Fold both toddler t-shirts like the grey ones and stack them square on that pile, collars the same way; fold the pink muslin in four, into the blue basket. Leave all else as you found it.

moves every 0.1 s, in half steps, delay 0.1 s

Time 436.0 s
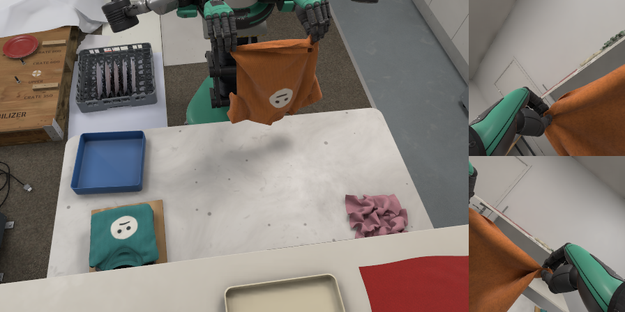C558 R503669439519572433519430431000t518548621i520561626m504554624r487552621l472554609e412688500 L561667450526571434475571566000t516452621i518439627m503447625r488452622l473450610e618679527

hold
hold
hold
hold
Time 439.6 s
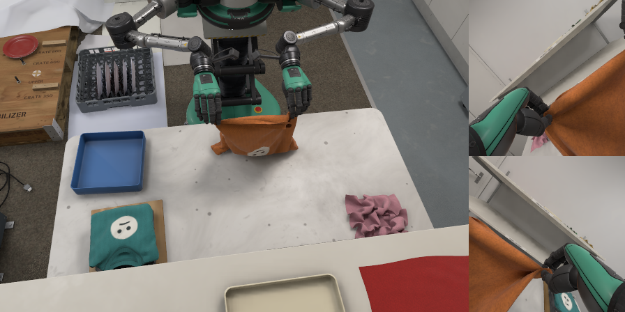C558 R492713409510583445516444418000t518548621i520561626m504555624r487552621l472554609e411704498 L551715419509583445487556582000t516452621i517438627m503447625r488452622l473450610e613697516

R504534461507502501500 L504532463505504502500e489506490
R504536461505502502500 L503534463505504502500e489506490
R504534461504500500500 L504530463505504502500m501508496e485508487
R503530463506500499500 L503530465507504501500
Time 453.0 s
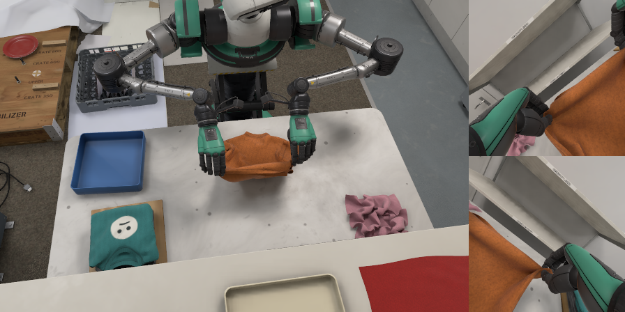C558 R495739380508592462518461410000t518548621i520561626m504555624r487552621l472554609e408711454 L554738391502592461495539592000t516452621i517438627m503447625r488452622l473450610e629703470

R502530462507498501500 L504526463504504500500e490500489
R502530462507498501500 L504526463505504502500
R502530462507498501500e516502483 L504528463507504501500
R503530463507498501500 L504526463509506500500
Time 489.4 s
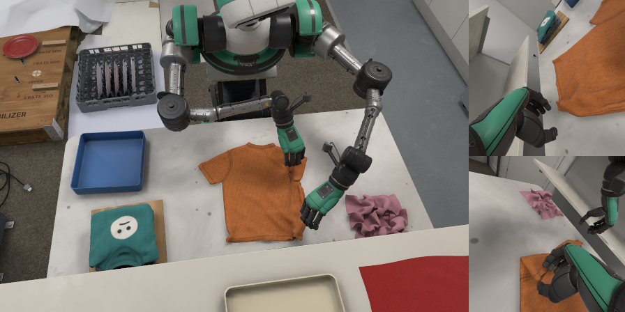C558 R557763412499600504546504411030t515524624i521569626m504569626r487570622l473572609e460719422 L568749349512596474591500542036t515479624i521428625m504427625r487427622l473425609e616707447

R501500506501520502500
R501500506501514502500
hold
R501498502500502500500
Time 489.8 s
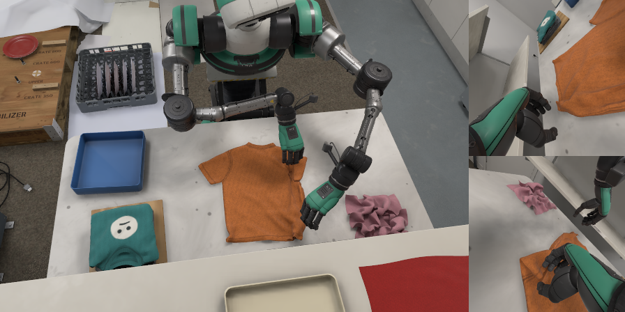C558 R557763413498600505533505406030t515524624i521569626m504569626r487570622l473572609e464720422 L568749349512596474591500542036t515479624i521428625m504427625r487427622l473425609e616707447

R500498500
hold
R500500500
R502508499
R504520498498500501500
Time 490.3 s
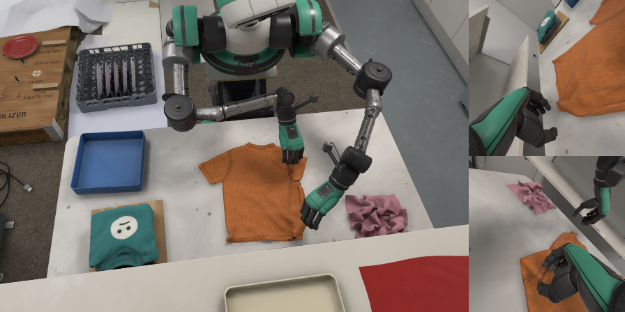C558 R557763413499600505533505406030t515524624i521569626m504569626r487570622l473572609e464720422 L568749349512596474591500542036t515479624i521428625m504427625r487427622l473425609e616707447

R503524496
R503524496497500499500
R503516496
hold
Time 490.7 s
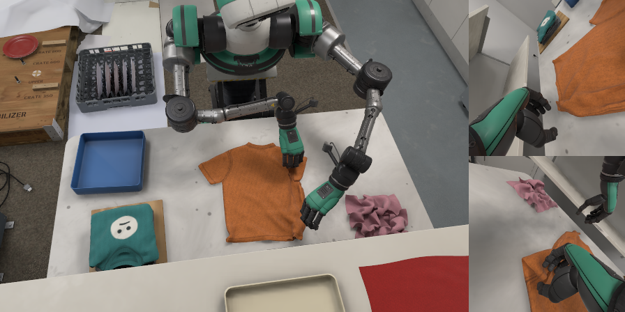C558 R558769413499600503533504406030t515524624i521569626m504569626r487570622l473572609e465722423 L568749349512596474591500542036t515479624i521428625m504427625r487427622l473425609e616707447

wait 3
R498500501
R500502500
R501502502
R501502502
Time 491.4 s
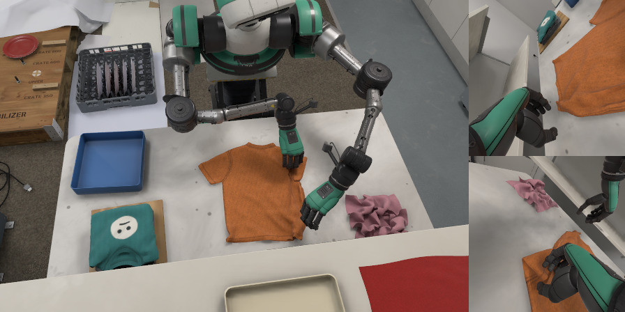C558 R558769412499600503533503406030t515524624i521569626m504569626r487570622l473572609e465722423 L568749349512596474591500542036t515479624i521428625m504427625r487427622l473425609e616707447

hold
R500502500
R500502500
R498502501
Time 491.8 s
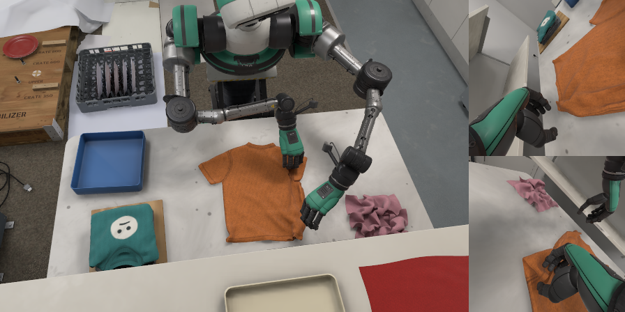C558 R558770412499600503533503406030t515524624i521569626m504569626r487570622l473572609e465723423 L568749349512596474591500542036t515479624i521428625m504427625r487427622l473425609e616707447

R498502501
R500504500
hold
R501502502
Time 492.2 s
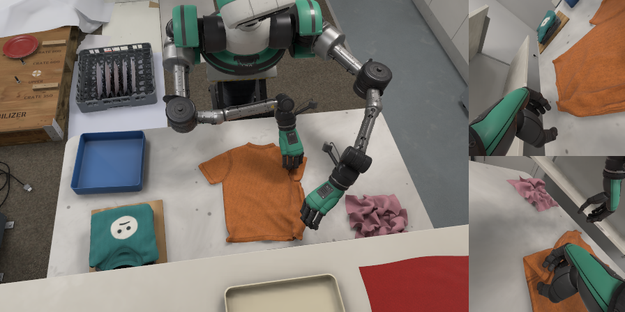C558 R558770412499600503533503406030t515524624i521569626m504569625r487570622l473572609e465723423 L568749349512596474591500542036t515479624i521428625m504427625r487427622l473425609e616707447

R498502501
R498502501
R500504500i499500500
R500500500
hold
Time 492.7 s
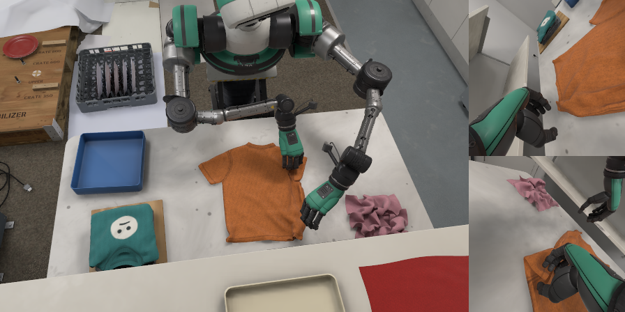C558 R558771412499600503533503406030t515524624i521569625m504569625r487570622l473572609e465723423 L568749349512596474591500542036t515479624i521428625m504427625r487427622l473425609e616707447

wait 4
Rt500501500i500499500r500496500l500496500
R500500500t501508499i500495499m500498499r500493500l500493500
Rt501515497i500492498m500496499
Rt501517496i500491498m500495499
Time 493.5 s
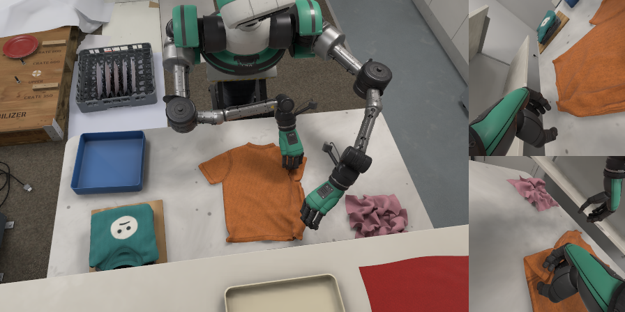C558 R558771412499600503533503406028t515526624i521568625m504569625r487567622l473569609e465723423 L568749349512596474591500542036t515479624i521428625m504427625r487427622l473425609e616707447

Rt501518494i500490498m500494499r500497500l500498500
R502498499t501511496m500495499r500497500l500497500
R501498497t501509497i500493498m500495499r500496500l500496500
Rt501505498
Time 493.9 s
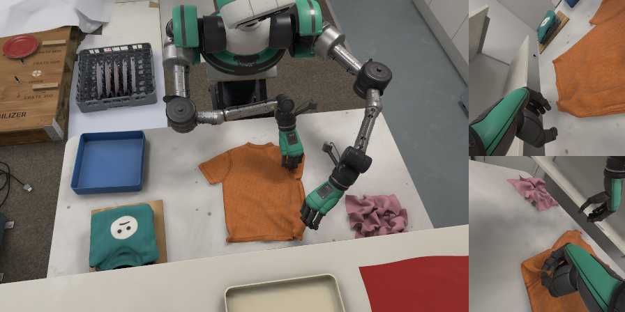C558 R558771412499600503533503406002t516544620i521558624m504562624r487562622l473564609e465723423 L568749349512596474591500542036t515479624i521428625m504427625r487427622l473425609e616707447

Rt500503499i500495499r500497500l500497500
R502500499t500503500
Rm500499501r500498500l500498500
R500500500m500498501r500498500l500498500
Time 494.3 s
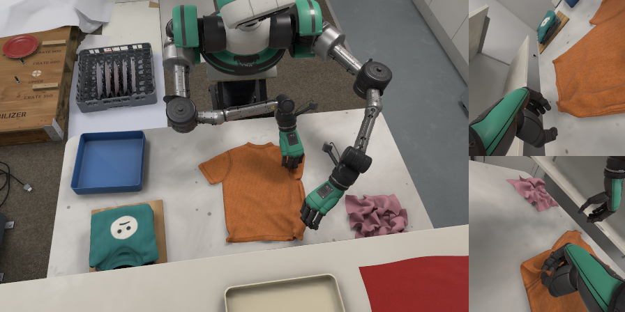C558 R558771412499600503533503406000t516544620i521558624m504559623r487558622l473560609e465723423 L568749349512596474591500542036t515479624i521428625m504427625r487427622l473425609e616707447

R499500498t500506498i500493498m500497500r500498500l500498500
Rt501507498i499492498r500498500l500498500
Rt500506498m500497499r500498500l500498500
R502498499t501509496i499491497m500497499l500498500
Rt502512495i500489496m500496499r500498500l500498500
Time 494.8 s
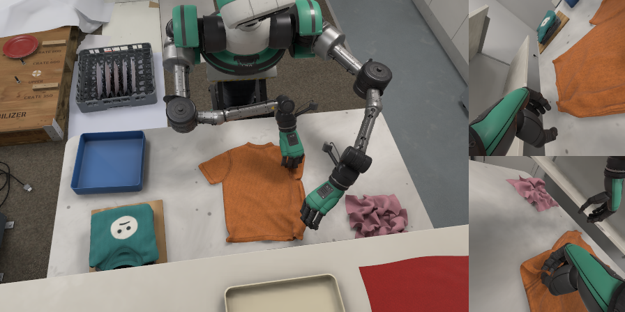C558 R558771411499600503533503406000t516544621i520558625m504557624r487555622l473557609e465723423 L568749349512596474591500542036t515479624i521428625m504427625r487427622l473425609e616707447

hold
R499500498t502515494i499487496m500496499
Rt502520490i499484494m501494498r500499500l500499500
Rt503521489i499483493
R500500500t503522489i499482493m501494498r500498500l500498500
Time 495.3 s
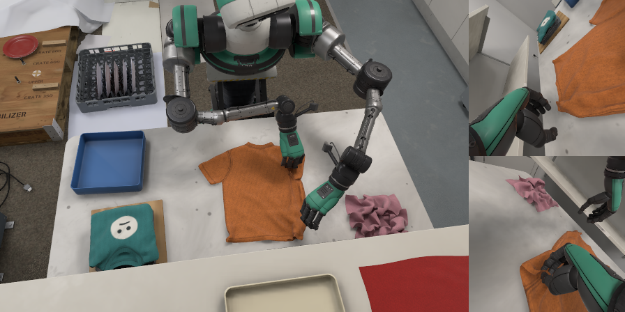C558 R559770411499600503533503406000t516544621i522557625m504555624r487553622l472555609e465723423 L568749349512596474591500542036t515479624i521428625m504427625r487427622l473425609e616707447

Rt503522489m500494497
hold
Rt503523489i498482493m500493497r500499500l500499500
Ri498482492
Rl500499500
Ri496482492m501492496r500499500l500499500
Rt503522488l500499500
Ri497481492
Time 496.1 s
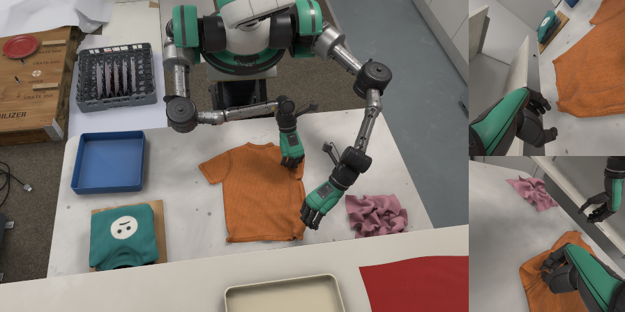C558 R558771411499600503533503406000t515546621i522557626m504555625r487551622l472552609e465723423 L568749349512596474591500542036t515479624i521428625m504427625r487427622l473425609e616707447

hold
R500500500
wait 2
R497490499499498498500
R494480496498496496500m501491496
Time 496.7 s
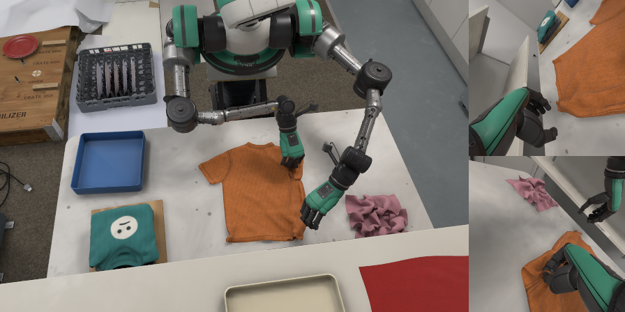C558 R559771411499600503533503406000t512546621i517558626m504555625r487550622l472552609e465723423 L568749349512596474591500542036t515479624i521428625m504427625r487427622l473425609e616707447

R487470495498492492500
R481466493498488490500
R473470489499484489500
R467476487500480491500
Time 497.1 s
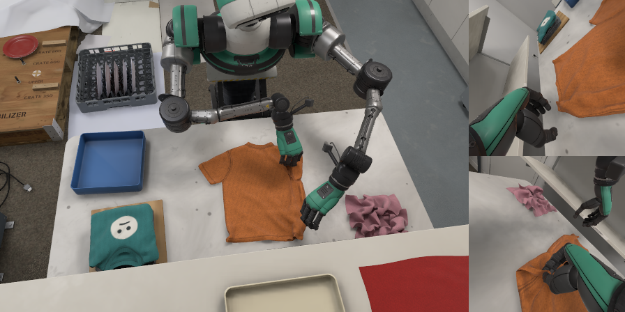C558 R556765410504600502538500408000t513546621i517558626m504555625r487550622l472552609e459722423 L568749349512596474591500542036t515479624i521428625m504427625r487427622l473425609e616707447

R463482487500478491500
R458486487500478491500e428492512
R456490487500478491500
R458494487500478491500
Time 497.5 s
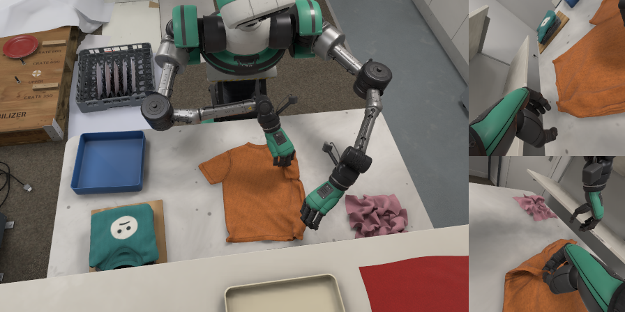C558 R549761407510599503552497415000t513546621i517558626m504555625r487550622l472552609e445721424 L568749349512596474591500542036t515479624i521428625m504427625r487427622l473425609e616707447

R458498487499478494500
R458502487499478494500
R458506487499478494500
R458510487500478496500
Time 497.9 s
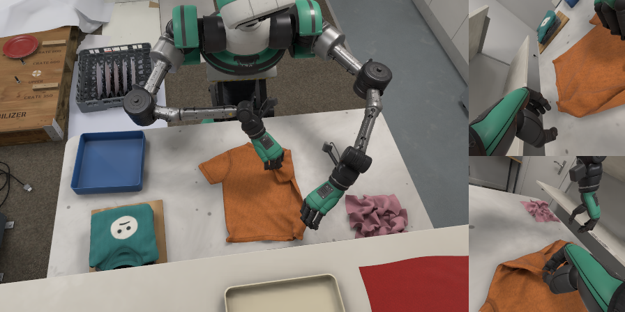C558 R540760403515599505565493425000t513546621i517558626m504555625r487550622l472552609e431720429 L568749349512596474591500542036t515479624i521428625m504427625r487427622l473425609e616707447

R463512487500480496500
R468514489500482496500
R474512492498486496500t506523488
R482508495499492498500
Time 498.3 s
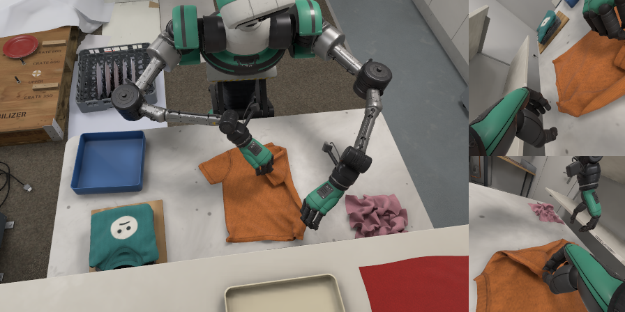C558 R532763401518598507576491436000t513546621i517558626m504555625r487550622l472552609e422721434 L568749349512596474591500542036t515479624i521428625m504427625r487427622l473425609e616707447

R492504497500496500500e493492503
Rr500499500
hold
hold
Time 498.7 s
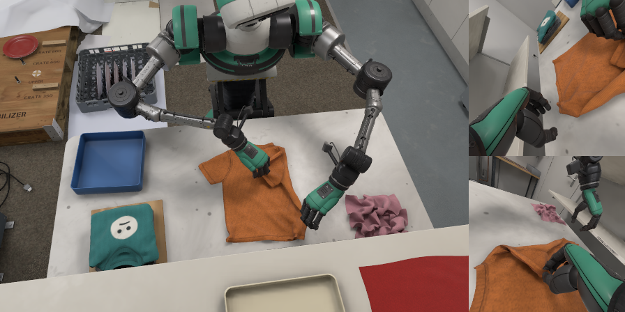C558 R529764400518598507578490439000t513546621i517558626m504556625r487550622l472552609e420720435 L568748349512596474591500542036t515479624i521428625m504427625r487427622l473425609e616707447

R496502502501498497500
R494504501
R489508501503496496500
R486510502504494494500
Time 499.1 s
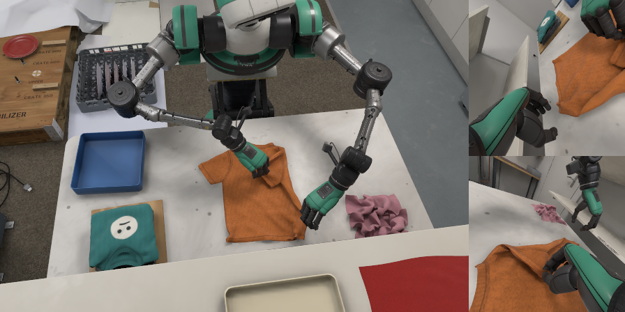C558 R529765400520598508579489439000t513546621i517558626m504556625r487549622l472552609e419720436 L568749349512596474591500542036t515479624i521428625m504427625r487427622l473425609e616707447

R483512501503494492500
R485514501504494494500
R489510501505496496500
R492506502503498496500
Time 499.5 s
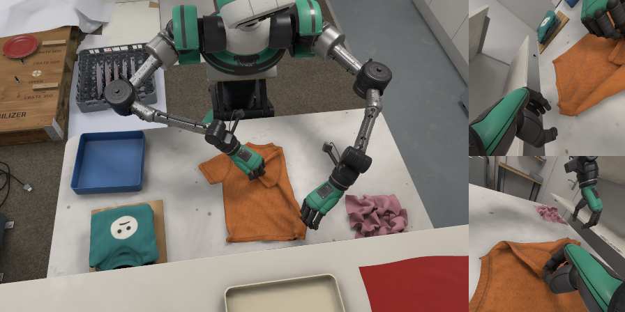C558 R526767400524597511581487443000t513546621i517558626m504556625r487549622l472552609e415721439 L568749349512596474591500542036t515479624i521428625m504427625r487427622l473425609e616707447

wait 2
R500500500
hold
L500500500t500499500i500502500m500502500r500502500l500502500
L497508499500504500500t500495500m500501500
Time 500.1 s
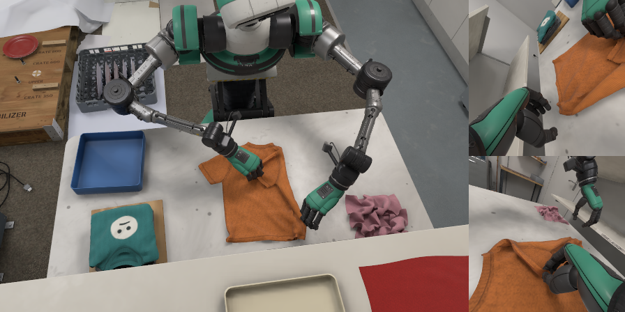C558 R525768400525596513581486443000t513546621i517558626m504556625r487549622l472552609e414721440 L568749349512596474591500542036t515479624i521428625m504427625r487427622l473425609e616707447

L495516498500508500500t500499500i500501500m500502500r500501500l500501500
L493530494500512500500
L491540491500516500500
L487546491500520500500
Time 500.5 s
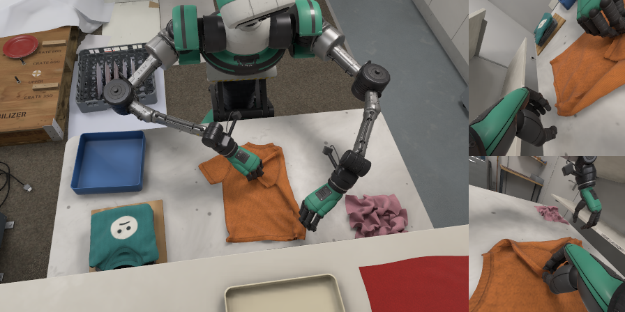C558 R525768400525596513581486443000t513546621i517558626m504556625r487549622l472552609e414721440 L567752348511596473593500538032t515477624i521429625m504429625r487429622l473426609e614709446

L489544492498520501500
L491536495498514501500
L494522496499510498500
L496508497
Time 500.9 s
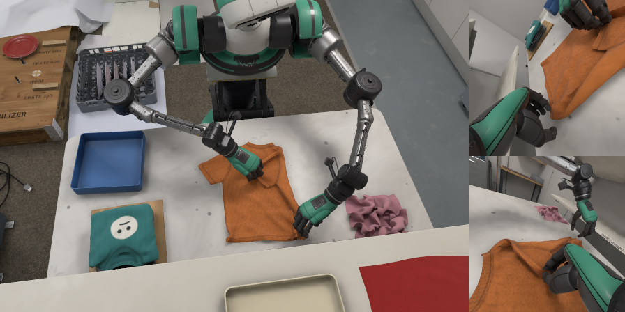C558 R525768400525596513581486443000t513546621i517558626m504556625r487549622l472552609e414721440 L564762346507596472597500525033t515478624i521429625m504430625r487429622l473426609e609714443

hold
hold
L500508500499500503500
L501516497
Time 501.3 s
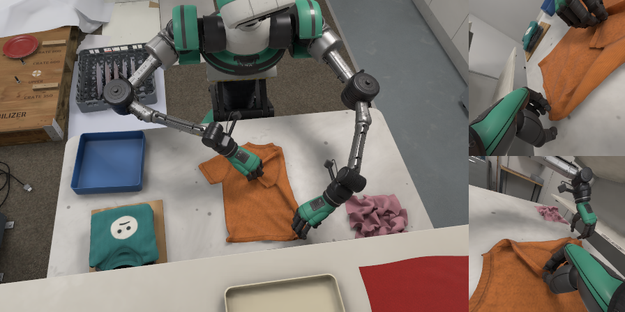C558 R525768400525596513581486443000t513546621i517558626m504556625r487549622l472552609e414721440 L564763346507596472597500523033t515478624i521429625m504430625r487429622l473426609e607715442

L500522496
L498520496499498503500
hold
L500502500
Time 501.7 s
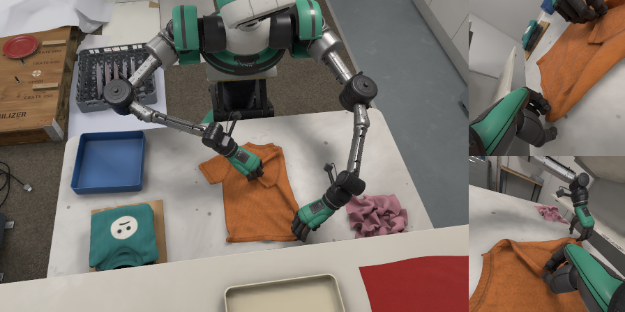C558 R525768400525596513581486443000t513546621i517558626m504556625r487549622l472552609e414721440 L564767345505596471597502523033t515478624i521429625m504430625r487429622l473426609e606717442

hold
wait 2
L500500500
L500502500
hold
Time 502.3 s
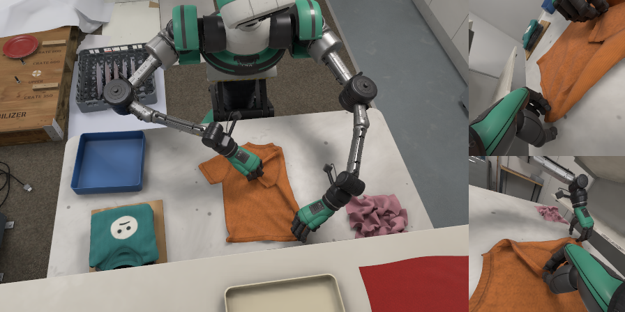C558 R525768400525596513581486443000t513546621i517558626m504556625r487549622l472552609e414721440 L564768345505596471597502523033t515478624i521429625m504430625r487429622l473426609e606717442

L500502500
L500502500
L500502500
L500502500
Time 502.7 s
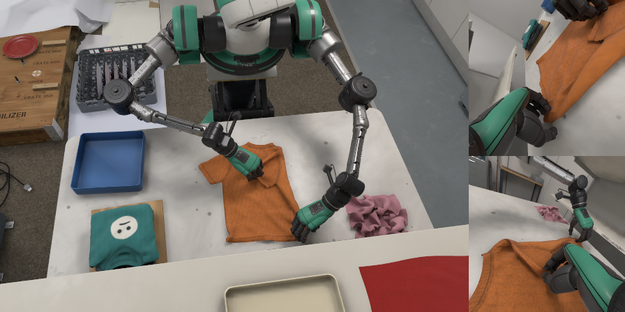C558 R525768400525596513581486443000t513546621i517558626m504556625r487549622l472552609e414721440 L564768345505596471597502523033t515478624i521429625m504430625r487429622l473426609e606718442

L500502500
L500502500
L501502502
L501502502
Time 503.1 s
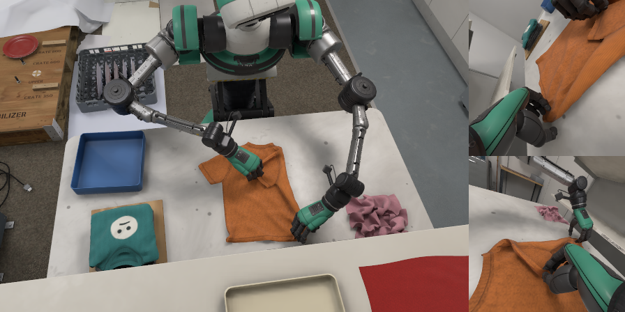C558 R525768400525596513581486443000t513546621i517558626m504556625r487549622l472552609e414721440 L564769345505596471597502523033t515478624i521429625m504430625r487429622l473426609e606718442

L500504500
hold
L500500500
hold
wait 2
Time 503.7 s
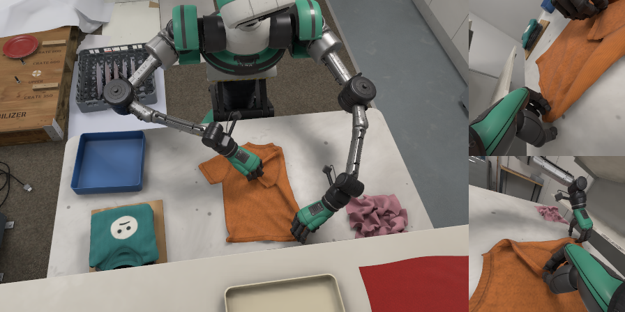C558 R525768400525596513581486443000t513546621i517558626m504556625r487549622l472552609e414721440 L564769345505596471597502523033t515477624i520429625m504430625r487429622l473426609e606718442

Li499500500
hold
Lt500499500m500501500r500501500l500501500
L498500501t500497500i500501500r500506500l500506500
Lt500499500i501500500r500503500l500503500
L496500500t500498500i501502500m500501500r500504500l500504500
L495498498t500490498i500505499m500503499r500503500l500503500
L495498498t500497500i500502500m500503500
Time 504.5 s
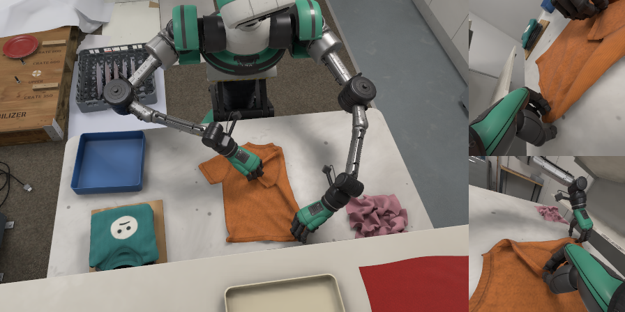C558 R525768400525596513581486443000t513546621i517558626m504556625r487549622l472552609e414721440 L563769345505596471597502523030t515476624i521431625m504431625r487432622l473430609e606718442

L496500500t500496500i500503500m500504500r500503500l500503500
L496500500t500499501i500502501m500504501r500503500l500503500
L496500500t500497500i500503500m500504500r500504500l500504500
L496498500t500496500i500504500m500505500r500504500l500504500
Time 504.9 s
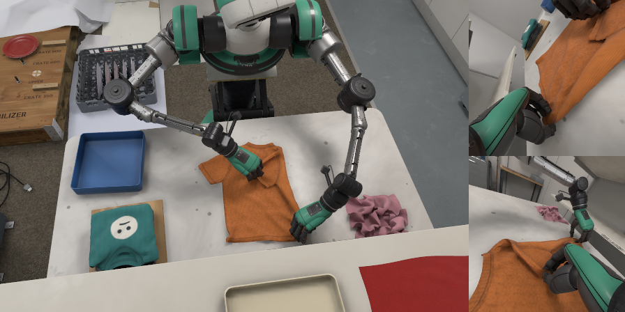C558 R525768400525596513581486443000t513546621i517558626m504556625r487549622l472552609e414721440 L562769345505596471597502523020t515470624i521435625m504435625r487436622l472434609e605718441

L496500500t500496500i500504500m500505500r500504500l500504500
L496500500t500496500i500504500m500505500r500504500l500504500
L496500500t500496500i500504500m500505500r500504500l500504500
L496498500t500496500i500504500m500505500r500505500l500506500
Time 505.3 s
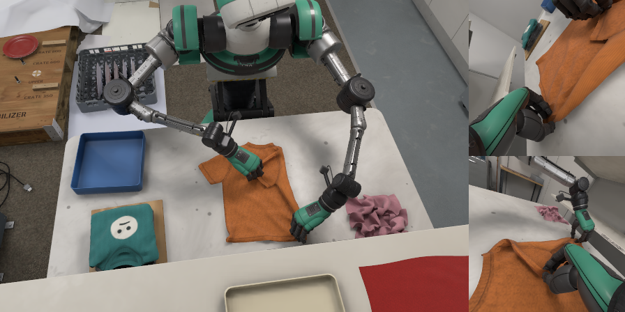C558 R525768400525596513581486443000t513546621i517558626m504556625r487549622l472552609e414721440 L561769344505596471597502523011t515466624i521439625m504441625r487441622l472439609e605718441

L496500500t500496500i500504500m500505500r500506500l500506500
L497500499t500496500i500504500m500505500r500506500l500506500
Lt500495500i500505500m500505500r500506500l501506500
Lt500495500i500505500m500505500r500505500l501505500
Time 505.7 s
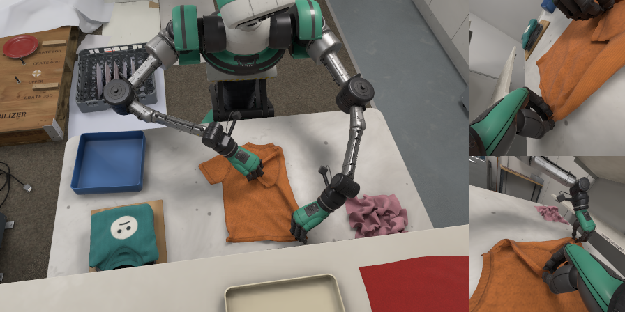C558 R525768400525596513581486443000t513546621i517558626m504556625r487549622l472552609e414721440 L560769344505596471597502523002t515462624i521444625m504447626r487448622l472446610e604718441

Lt500494500i500506500m500506500
Lt500493499i500507499m500505499
Lt500495499i500508498
Lt501483494i499510496m500505497
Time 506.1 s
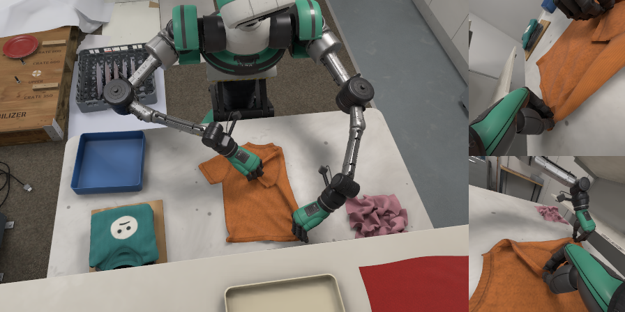C558 R525768400525596513581486443000t513546621i517558626m504556625r487549622l472552609e414721440 L560769344505596471597502523000t515461626i521447627m504451627r487453622l473451610e604718441

Lt503471488i499516493m501507496
Lt504462481i498521490m501509495
hold
Lt505469484i494519492
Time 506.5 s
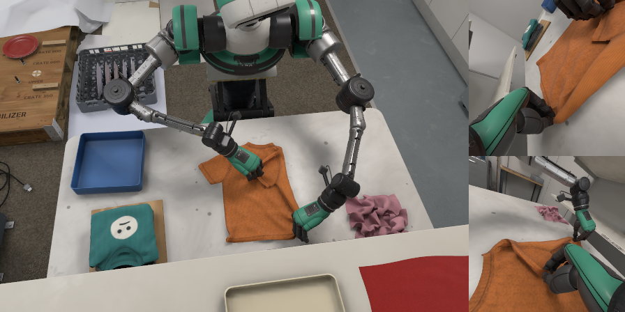C558 R525768400525596513581486443000t513546621i517558626m504556625r487549622l472552609e414721440 L560769344505596471597502523000t514455624i525448626m505454625r487453622l473451610e604718441

Li497518492
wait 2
Li498516492
L500496500
L503490501501502497500
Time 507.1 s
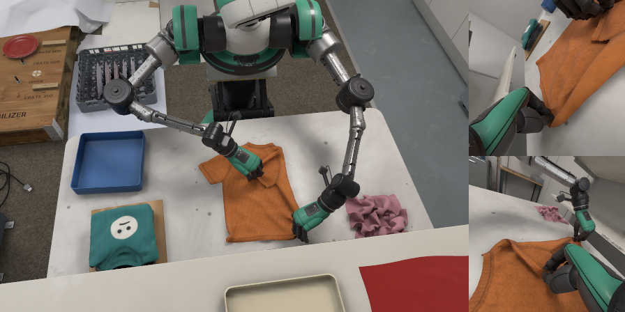C558 R525768400525596513581486443000t513546621i517558626m504556625r487549622l472552609e414721440 L560769344505596471597502523000t514451623i521452625m505452625r487453622l473451610e604718441

L507484501501502493500
L507476501499500489500
L507472501500500487500
L501474502501502484500
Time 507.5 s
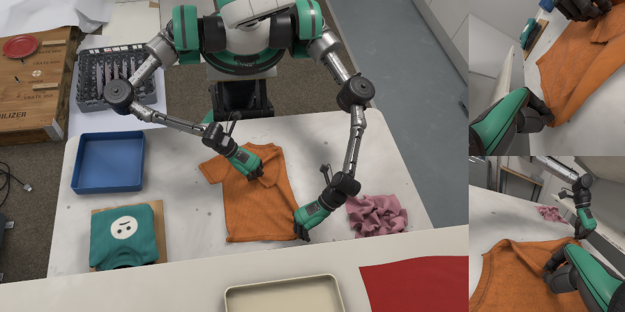C558 R525768400525596513581486443000t513546621i517558626m504556625r487549622l472552609e414721440 L562766344509595471597498523000t514451623i521452625m505452625r487453622l473451610e604716441

L492480502500502482500
L482482500500500482500t501505501i500498500m499498499r500496500l500497500
L477486498500500482500l500496500
L472490498502500481500t502500500i499501499m499499499
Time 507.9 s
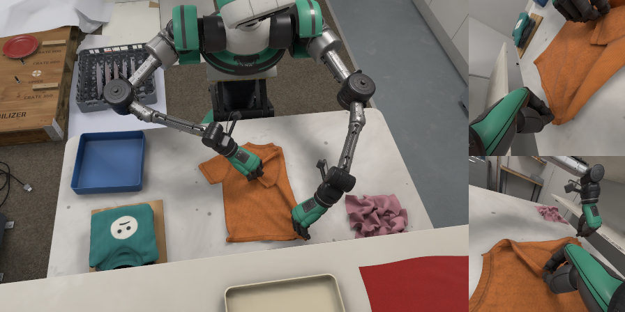C558 R525768400525596513581486443000t513546621i517558626m504556625r487549622l472552609e414721440 L561762344521594472596485522000t514451623i522451625m505452625r487452622l473451610e602711439

L471492500502500481500t504480490i498514494m501505497r500499500
L473496499500502482500t503484492i498512495m500504498
L475500499500502482500t502495497i499506498m500502500
L476506500500500482500t500505501i499500501m499500501
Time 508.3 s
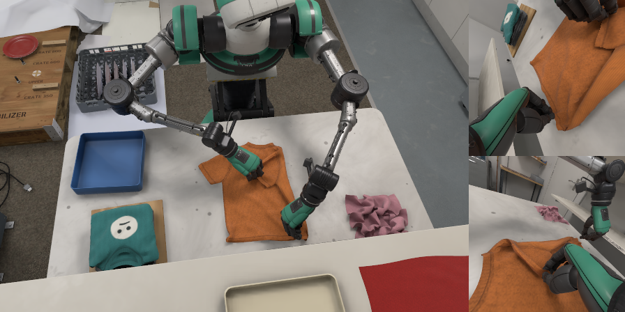C558 R525768400525596513581486443000t513546621i517558626m504556625r487549622l472552609e414721440 L555760344533590473594472521000t514449622i523451625m504450625r487449622l473447610e595708436

L476510500500500482500t500506501i500499501m500499501
L476514500500502482500t500505500
L478516500501502484500m499498501
L478518500501500484500t499504500i500499500
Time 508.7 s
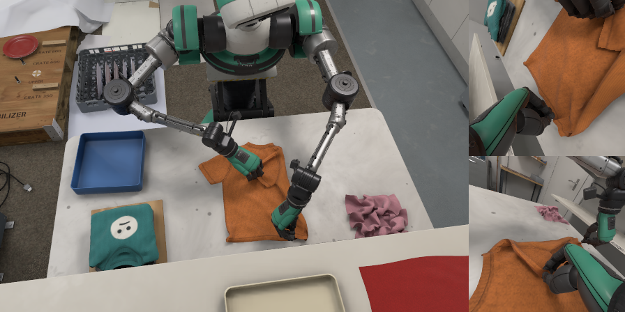C558 R525768400525596513581486443000t513546621i517558626m504556625r487549622l472552609e414721440 L551762344545585473589459520000t514452621i523449626m503451625r487449622l473447610e587707433

L482516500500500487500t499503500i500499500
L487512502500502491500i501499500
L494508501500502496500
L496504502501500497500m499497502
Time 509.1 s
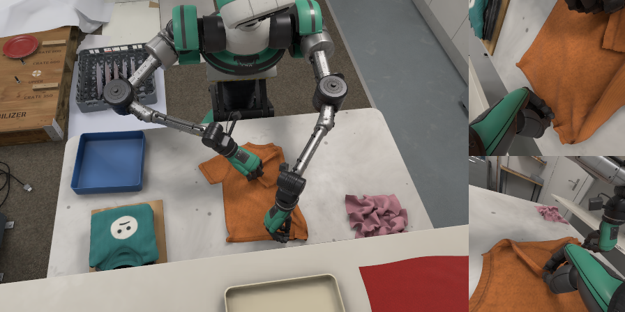C558 R525768400525596513581486443000t513546621i517558626m504556625r487549622l472552609e414721440 L547766344553581474585451519000t513453620i523450625m503452625r487449622l473447610e579708432

Li500499501
hold
Lm500499500
L500498500t499503501i500499500m500499500r500499500l500499500
